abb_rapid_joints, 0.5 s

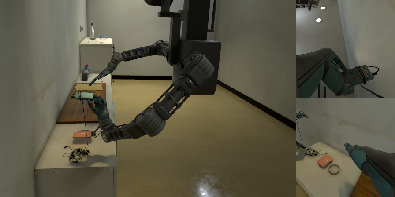R joints 71 95 -83 111 119 -43 -9, 453 -383 278, -13 42 -90, 96 29 0, 29, tips 55 104 74, 27 144 96, 4 154 102, -18 145 97. L joints 46 21 -90 73 -116 -96 54, 534 60 324, 51 40 76, 11 85 -52, 25, tips 16 -20 125, 16 -74 125, 6 -45 62, -10 -43 55. Torso joints 56. Base. Camera 452 1412 715, -15 -95 -28, -99 15 4
T_ROB_R: MoveAbsJ [71.2,95.2,-83.0,111.0,118.8,-43.1,-8.6], vmax, fine, tool0;
T_ROB_R: g_MoveTo 29.5;
T_ROB_R: Set_thumb [55.3,104.1,74.2];
T_ROB_R: Set_index [26.9,143.6,96.4];
T_ROB_R: Set_middle [4.1,153.6,102.1];
T_ROB_R: Set_ring [-18.0,144.6,97.2];
T_ROB_L: MoveAbsJ [45.8,21.0,-90.4,73.4,-115.6,-95.8,54.5], vmax, fine, tool0;
T_ROB_L: g_MoveTo 25.0;
T_ROB_L: Set_thumb [15.7,-19.6,124.6];
T_ROB_L: Set_index [15.7,-74.2,125.4];
T_ROB_L: Set_middle [6.3,-44.8,62.1];
T_ROB_L: Set_ring [-9.9,-42.9,55.2];
Set_torso [55.7];
Set_base [0.0,0.0,0.0];

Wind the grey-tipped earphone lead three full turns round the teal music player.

T_ROB_R: MoveAbsJ [71.2,95.2,-83.0,111.0,118.9,-43.1,-8.7], vmax, fine, tool0;
T_ROB_R: g_MoveTo 29.1;
T_ROB_R: Set_thumb [55.3,104.2,74.1];
T_ROB_R: Set_index [26.8,143.2,97.3];
T_ROB_R: Set_middle [4.4,153.4,101.9];
T_ROB_R: Set_ring [-17.9,144.6,97.1];
T_ROB_L: MoveAbsJ [41.5,28.4,-86.6,89.7,-102.8,-69.9,-2.5], vmax, fine, tool0;
T_ROB_L: g_MoveTo 9.7;
T_ROB_L: Set_thumb [18.7,-47.5,116.6];
T_ROB_L: Set_index [18.2,-48.0,118.0];
T_ROB_L: Set_middle [6.3,-44.8,62.0];
T_ROB_L: Set_ring [-9.9,-42.1,55.8];
Set_base [0.0,0.1,0.0];
